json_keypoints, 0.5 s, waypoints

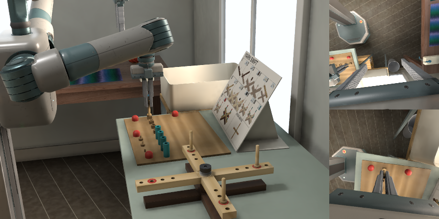R 491 197 76, 0 -1 -100, 100 0 0, 8. L 424 542 345, 0 0 -100, 0 100 0, 128. Base. Camera 267 -1494 673, 16 93 -34, 98 -18 -4
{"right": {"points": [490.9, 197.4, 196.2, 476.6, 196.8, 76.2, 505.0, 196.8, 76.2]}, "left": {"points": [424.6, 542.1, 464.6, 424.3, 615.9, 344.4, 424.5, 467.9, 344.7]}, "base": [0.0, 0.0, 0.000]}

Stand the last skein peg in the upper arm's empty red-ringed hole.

{"right": {"points": [481.4, 129.6, 239.8, 471.1, 128.9, 119.9, 491.5, 129.0, 119.8]}, "left": {"points": [424.6, 542.0, 464.5, 424.4, 615.9, 344.5, 424.5, 467.9, 344.6]}, "base": [0.0, -0.2, 0.000]}
